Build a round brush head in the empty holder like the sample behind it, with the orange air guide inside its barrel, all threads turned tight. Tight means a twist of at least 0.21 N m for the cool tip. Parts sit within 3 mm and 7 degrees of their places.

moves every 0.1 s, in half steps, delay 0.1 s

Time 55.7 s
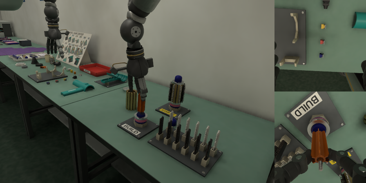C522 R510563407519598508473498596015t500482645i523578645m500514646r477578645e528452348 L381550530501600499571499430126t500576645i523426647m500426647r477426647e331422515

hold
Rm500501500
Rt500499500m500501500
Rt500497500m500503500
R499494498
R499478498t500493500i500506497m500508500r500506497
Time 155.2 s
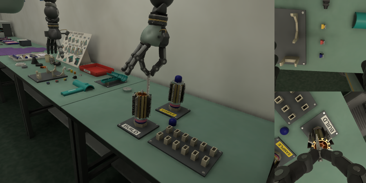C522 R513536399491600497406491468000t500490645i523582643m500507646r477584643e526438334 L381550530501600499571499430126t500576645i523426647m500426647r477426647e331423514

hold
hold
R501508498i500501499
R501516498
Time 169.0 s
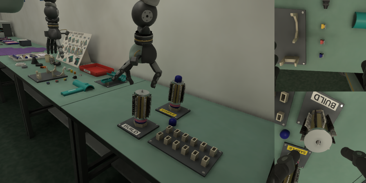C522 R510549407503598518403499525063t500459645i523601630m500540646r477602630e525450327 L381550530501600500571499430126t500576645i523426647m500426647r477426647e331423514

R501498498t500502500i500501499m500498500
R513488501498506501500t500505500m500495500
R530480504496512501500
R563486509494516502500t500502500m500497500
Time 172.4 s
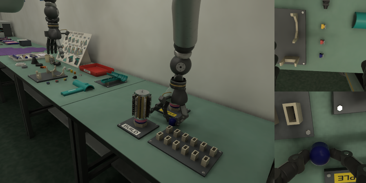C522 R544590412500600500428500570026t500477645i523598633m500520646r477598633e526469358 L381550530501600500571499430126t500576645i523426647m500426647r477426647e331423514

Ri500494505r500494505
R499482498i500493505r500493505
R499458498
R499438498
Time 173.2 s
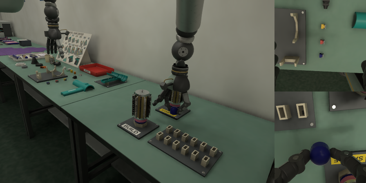C522 R544573412500600500428500570026t500477645i523585642m500521647r477588641e528459351 L381550529501600500571499430126t500576645i523426647m500426647r477426647e331423514

R499430498e503464489 Le509500502
R498434499500478500500
R500440500500448500500
R499448496498426501500
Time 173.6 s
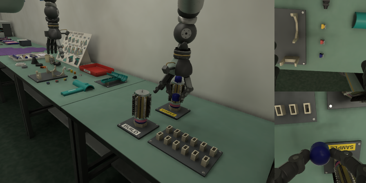C522 R544559412501600501421500561026t500477645i523585642m500521647r477587641e528451348 L381550530500600500571499430126t500576645i523426647m500426647r477426647e331423514

R498442501501416502500
R494442500501414502500
R491446496500414500500e498462501
R486450496500412500500
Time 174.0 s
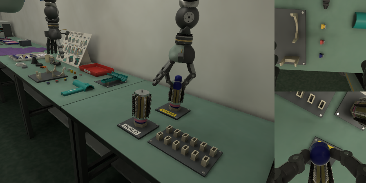C522 R543547412500600500400500503026t500477645i523585642m500521647r477587641e528443346 L381550530500600500571499430126t500576645i523426647m500426647r477426647e331423514

R482454497500412500500
R478460496500412500500
R474468495500412500500
R469472494500412500500e497478497
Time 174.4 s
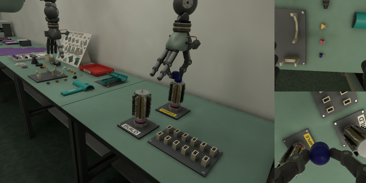C522 R539538411500600500424500435026t500477645i523585642m500521647r477587641e527438344 L381550530501600500571499430126t500576645i523426647m500426647r477426647e331423514

R465476493501412502500e496476495
R460482492501414502500e497482497
R456488490500412500500e497486497
R452492491500414500500e498488501
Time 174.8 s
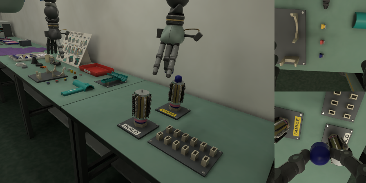C522 R530534410500600500479500402026t500477645i523585642m500521647r477587641e527434342 L381550530501600500571499430126t500576645i523426647m500426647r477426647e331423514

R445496490501412502500e499492496
R445502490501412502500e500494500
R450506491502412499500e499496504
R454512492502412499500e500498508
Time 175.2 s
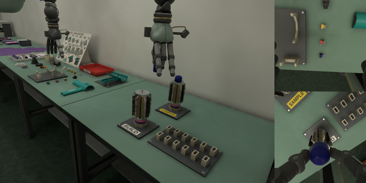C522 R521534408500600500536500407026t500477645i523585642m500521647r477587641e526432341 L381550530500600499571499430126t500576645i523426647m500426647r477426647e331423514

R460518492501412502500e501502512
R467526493501412502500
R476532494501412502500e505526511
R482538495500416500500e507530510
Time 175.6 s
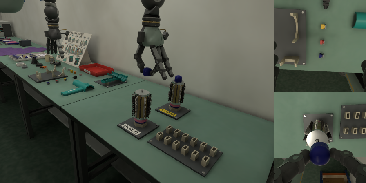C522 R513539407500600500586500448026t500477645i523585642m500521647r477587641e527435343 L381550530501600500571499430126t500576645i523426647m500426647r477426647e331423514

R488542495502420499500e504524513
R495536497502434501500
R497526497500452500500
R498514499500472500500
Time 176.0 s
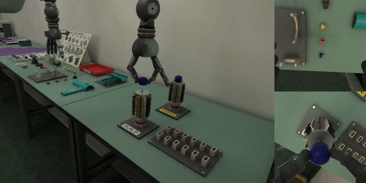C522 R511547407499600500600501499026t500477645i523585642m500521647r477587641e528438346 L381550530500600500571499430126t500576645i523426647m500426647r477426647e331423514

R499506498
hold
R499498496502500499500
hold
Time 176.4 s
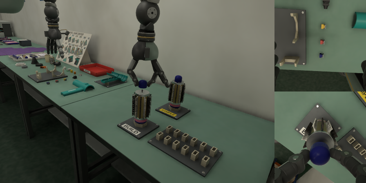C522 R511549407500600500600500508026t500477645i523585642m500521647r477587641e528439346 L381550530501600500571499430126t500576645i523426647m500426647r477426647e331423514

hold
R499502498
R499508498
R499510498
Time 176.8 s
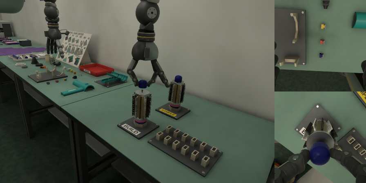C522 R511549407500600500600500508026t500477645i523585642m500521647r477587641e528439346 L381550530501600500571499430126t500576645i523426647m500426647r477426647e331423514

R499510498
R499510498
R499510498
R499510498
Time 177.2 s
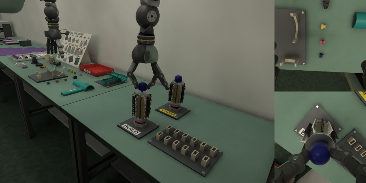C522 R511551407500600500600500508026t500477645i523586642m500521647r477587641e528441346 L381550530500600500571499430126t500576645i523426647m500426647r477426647e331423514

R499512498
R499508498
R499498498
hold
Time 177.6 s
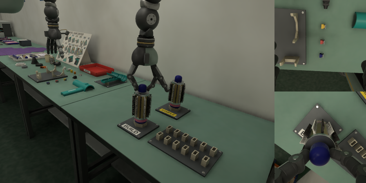C522 R510553407500600500600500508026t500477645i523586642m500520646r477587641e528441347 L381550530501600500571499430126t500576645i523426647m500426647r477426647e331423514

hold
hold
hold
hold
R499498496500548500500t500510497m500487496
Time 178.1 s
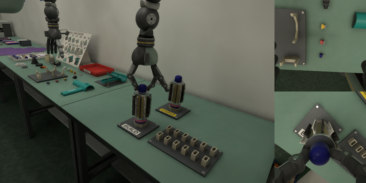C522 R511553407500600500600500508026t500477645i523586642m500520646r477587641e528441347 L381550530501600500571499430126t500576645i523426647m500426647r477426647e331423514

R501498496500596500500m500486496
R501500496499612498500
R499500496498616499500t500511496e501508504
R499498498498616501500
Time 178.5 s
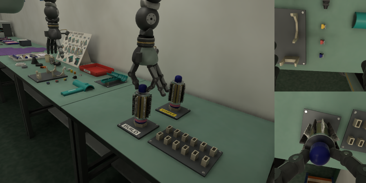C522 R511553406500600500570500429026t500477645i523586642m500521647r477587641e528444345 L381550529501600500571499430126t500576645i523426647m500426647r477426647e331423514

R499498498500616500500
R499498498500616500500
R499498498500614500500e499508498
R498500499499616498500
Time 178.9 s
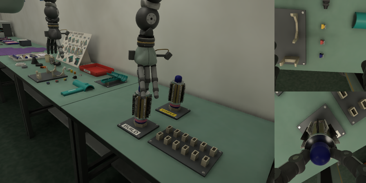C522 R511553406500600500503500400026t500477645i523586642m500521647r477587641e528446344 L381550530501600500571499430126t500576645i523426647m500426647r477426647e331423514

R498498499499616498500
R498498499500614500500e501510498
R499498498500616500500
R499500498500616500500
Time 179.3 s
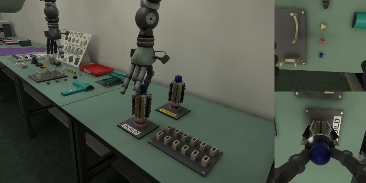C522 R510553406500600500426500432026t500477645i523586642m500521647r477587641e528448343 L381550530501600500571499430126t500576645i523426647m500426647r477426647e331422515

R499498498500616500500e501506502
R499498498499616498500
R500498500499616498500
R499498498500616500500
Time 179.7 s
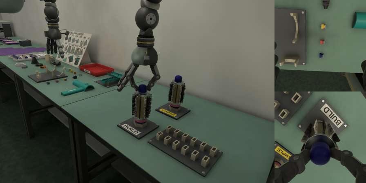C522 R510553407500600500401500511026t500477644i523586642m500521647r477587641e528450343 L381550530501600500571499430126t500576645i523426647m500426647r477426647e331423514

R499498498500616500500e500506500
R499498498500616500500
R499498498499614498500
R499498498498616499500
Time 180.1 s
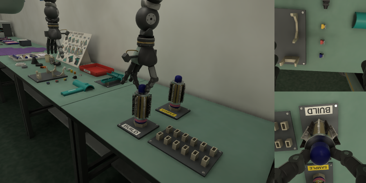C522 R510553407500600500444500583026t500477644i523586642m500521647r477587641e528452341 L381550530501600500571499430126t500576645i523426647m500426647r477426647e331423514

R499498498498616501500e501504502
R499498498500616500500
R501498498499616498500
R499498498499614498500e500508500
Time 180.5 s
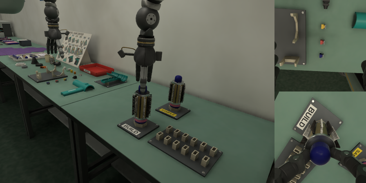C522 R511553407500600500537500593026t500477644i523586642m500521647r477587641e527454341 L381550530501600500571499430126t500576645i523426647m500426647r477426647e331423514

R499498498500606500500
R499498498500566500500
R499498498500526500500
hold
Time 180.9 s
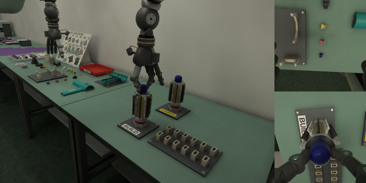C522 R511553407500600500570500571026t500477644i523586642m500521647r477587641e527455340 L381550530501600500571499430126t500576645i523426647m500426647r477426647e331423514

hold
R497498497500516500500t500507498m500488496
R497498497500530500500t500502499i500501500m500496499
R497498497498526501500t500499500m500501500
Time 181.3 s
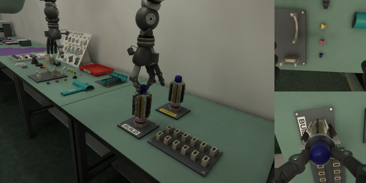C522 R511553407500600500578500563027t500477645i523586642m500521647r477587641e527456340 L381550530500600500571499430126t500576645i523426647m500426647r477426647e331423514

R499498498500508500500
R499498498500458500500t500499500m500501500e502490506
R499500498500410500500i500499501m500501500
R498500499501388502500t500497500i500501500m500503500r500501499
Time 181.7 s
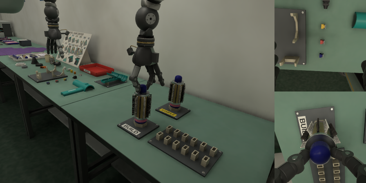C522 R511553407500600500557500582030t500475645i523587641m500523647r477587641e527454341 L381550530501600500571499430126t500576645i523426647m500426647r477426647e331423514

R498498499501384502500t500494500i500506496m500506500r500506496e502490506
R499498498502382499500i500510492r500508494
R499498498502382499500t500497500i500509494m500503499r500509493
R498500499500382500500
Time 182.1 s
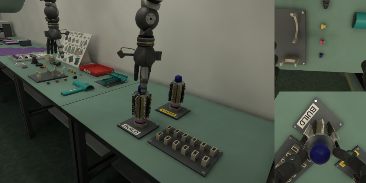C522 R510553407500600500474500597040t500470645i523592638m500528647r477592638e528453341 L381550530501600500571499430126t500576645i523426647m500426647r477426647e331423514

R498498499500382500500i500510492r500506495e502486514
R499498498500382500500i500508493r500506496
R499498498501382502500
R499500496501380502500i500503497
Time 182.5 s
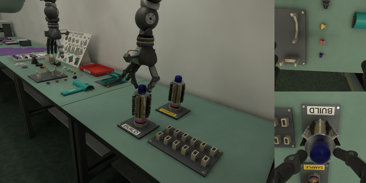C522 R510553407500600500409500541040t500470645i523600632m500528646r477596635e528451342 L381550530501600500571499430126t500576645i523426647m500426647r477426647e331423514

R499500496502382499500i500504496m500499500r500506495e501488504
R499500496502382499500i500504496r500506495
R499498498500382500500i500503498
R499498498500384500500
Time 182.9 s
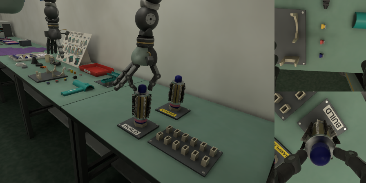C522 R510553406500600500410500456039t500470645i523600632m500527646r477602630e528449343 L381550530501600500571499430126t500576645i523426647m500426647r477426647e331423514

R499498498500384500500i500504497e502490508
R499498498502384501500i500502498
R499500498502382501500
R499500496500382500500e501488510
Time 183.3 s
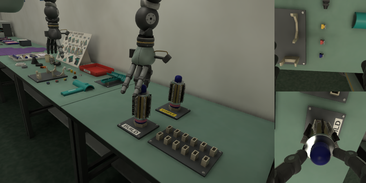C522 R510553406500600500475500403039t500470645i523601630m500527646r477603629e528447343 L381550530501600500571499430126t500576645i523426647m500426647r477426647e331423514

R499498498500380500500i500502498
R500498500502382499500
R500498500502382499500e500486508
R499498498500382500500
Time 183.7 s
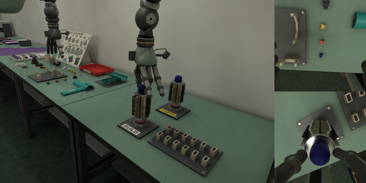C522 R510553406500600500559500419039t500470645i523601631m500527646r477603629e528444345 L381550530501600500571499430126t500576645i523426647m500426647r477426647e331423514

R499498498501382502500
R499500498501382502500
R499500498502390499500e500484508
R499498498502432499500
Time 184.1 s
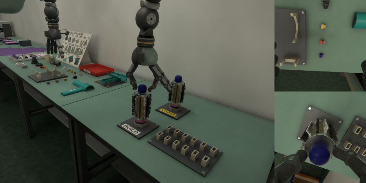C522 R511553407500600500600500498039t500470645i523601631m500527646r477603629e528442346 L381550530501600499571499430126t500576645i523426647m500426647r477426647e331423514

R499498498500474500500
hold
hold
Rt500502500i500502498m500499500
R499500498500502500500t500505500m500496500
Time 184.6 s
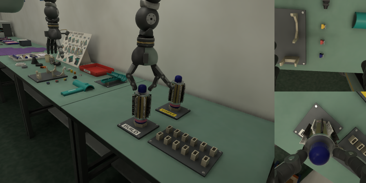C522 R511553407500600500600500503038t500471645i523600631m500527646r477603629e528441347 L381550530501600500571499430126t500576645i523426647m500426647r477426647e331423514

R499500498500504500500
Rt500505500m500496500
R499498498500504500500t500505500m500496500
R499498498500506500500t500505500m500496500
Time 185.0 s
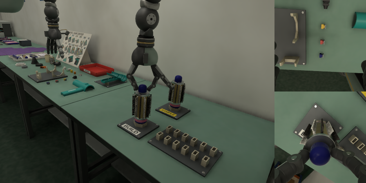C522 R511553407500600500600500500030t500475645i523600632m500523646r477603629e528441347 L381550530501600500571499430126t500576645i523426647m500426647r477426647e331423514

R499498498500514500500t500501500m500499500
R499500498500528500500t500503499i500502498m500494498r500499501
R499500496500562500500t500507497i500499501m500488496r500496503
R499498496500594500500t500509497i500495504m500485495r500492506
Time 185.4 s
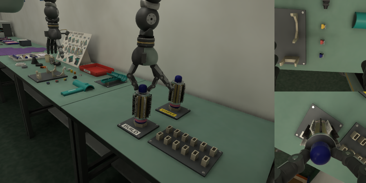C522 R511553406500600500594500466027t500477645i523599633m500521646r477600631e528442346 L381550530501600500571499430126t500576645i523426647m500426647r477426647e331423514

R499498498499608498500t500509497i500493505m500487496
R499498498499612498500t500510497i500493505m500486496r500494505e500510500
R499498498500614500500i500493505m500487496r500493505
R498498499500612500500i500493504
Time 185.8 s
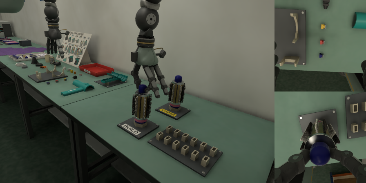C522 R511553406500600500548500412026t500477645i523592638m500521646r477594636e528445345 L381550530500600500571499430126t500576645i523426647m500426647r477426647e331423514

R498498499499612498500i500493504r500493504e501506502
R499498498499612498500i500494503r500493504
R499498498500614500500i500494503r500493504
R499498498500612500500i500494503r500493504
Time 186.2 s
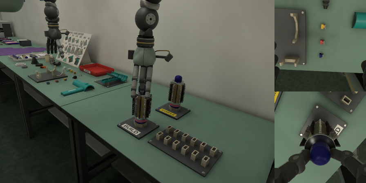C522 R511553406500600500467500406026t500477645i523584642m500521646r477585641e528447344 L381550530501600499571499430126t500576645i523426647m500426647r477426647e331423515

R498498499500612500500i500494503r500493503e501508502
R498498499500614500500
R498498499500612500500
R499498498500612500500e500508500
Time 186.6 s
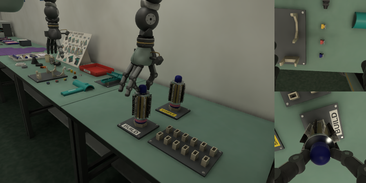C522 R510553407500600500408500461026t500477645i523579645m500521646r477578644e528450343 L381550530501600500571499430126t500576645i523426647m500426647r477426647e331422515

R499498498498612499500
R499498498498610499500
R499498498500612500500
R499498498500612500500e500502500
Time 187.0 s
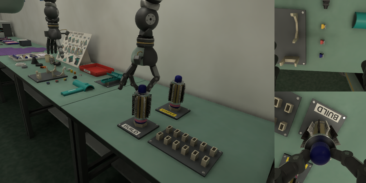C522 R510553407500600500409500541026t500477645i523579645m500521646r477578644e528452342 L381550530501600499571499430126t500576645i523426647m500426647r477426647e331423514

R499498498499614498500
R500498500499612498500
R499498498500612500500
R501498498500612500500
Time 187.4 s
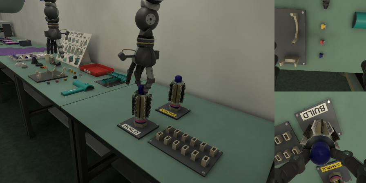C522 R510553407500600500471500596026t500477645i523579645m500521646r477578644e528453341 L381550530501600500571499430126t500576645i523426647m500426647r477426647e331423514

R501498498500612500500e499504504
R499498498500612500500
R499498498500612500500
R499498496498604501500
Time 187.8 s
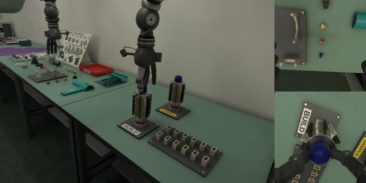C522 R511553407500600500559500581026t500477645i523579645m500521646r477578644e527455340 L381550530501600500571499430126t500576645i523426647m500426647r477426647e331423514

R499498498498568501500
hold
hold
hold
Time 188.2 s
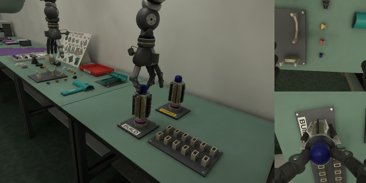C522 R511553407499600500574500568026t500477645i523579645m500521646r477578644e527456340 L381550530501600500571499430126t500576645i523426647m500426647r477426647e331423514

R499498496499516498500t500505499m500493498
R497498497499530498500t500500499m500499500e501498504
R498498499500526500500t500499500m500501500
R499498498500508500500
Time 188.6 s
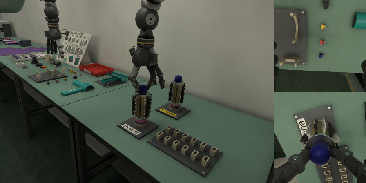C522 R511553407500600500583500555029t500476645i523579645m500522646r477578644e527455341 L381550530501600500571499430126t500576645i523426647m500426647r477426647e331423514

R499498498500458500500t500499500m500501500
R499498498500408500500t500499500i500502499m500501500r500502499e502492506
R498498499501386502500t500496500m500504500
R498498499501382502500t500496500m500504500
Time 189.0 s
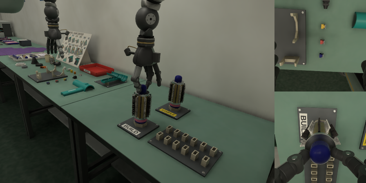C522 R510553407500600500542500591032t500474645i523579644m500524646r477579644e527454341 L381550530501600500571499430126t500576645i523426647m500426647r477426647e331423514

R498498499502382501500m500503500e501490504
R499498498502382499500i500510494r500510495
R499498496502382499500i500515491m500501500r500513493
R498498499500380500500i500516490r500517489e502488508
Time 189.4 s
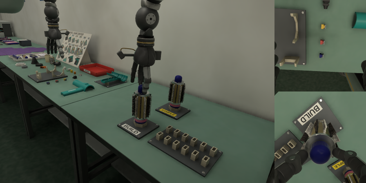C522 R510553407500600500457500590038t500471645i523587640m500527646r477587640e528453341 L381550530501600500571499430126t500576645i523426647m500426647r477426647e331423514

R498500499500380500500i500514490r500514490
R499500498500382500500i500509493
R499500496500382500500i500506495r500506496
R499498496501384502500r500504497e501488504
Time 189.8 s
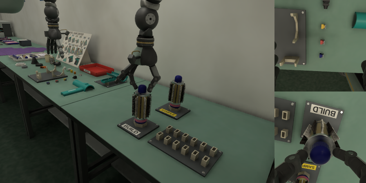C522 R510553407500600500403500523039t500471645i523600631m500527646r477600631e528451342 L381550530501600499571499430126t500576645i523426647m500426647r477426647e331423514

R499498496501382502500i500502498
R499498498502380499500
R499500498502382499500e502488506
R499498498500382500500
